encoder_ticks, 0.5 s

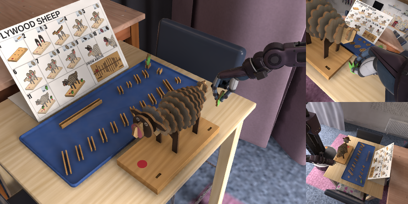R joints 100 80 -115 104 99 -29 11, 491 -295 91, 4 34 -94, 98 19 11, 2, tips 13 33 104, 19 48 104, 3 47 103, -8 34 55, -18 33 50. Torso joints 530. Base. Camera 158 410 712, 50 -58 -65, -76 -66 0
3187,2956,741,3235,3177,1717,2177,2,13,33,104,19,48,104,3,47,103,-8,34,55,-18,33,50,530,0,0,2048

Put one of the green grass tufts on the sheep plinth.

3136,2988,733,3491,2524,1710,2865,0,15,42,101,18,44,103,4,44,101,-8,34,56,-18,33,50,532,0,0,2048
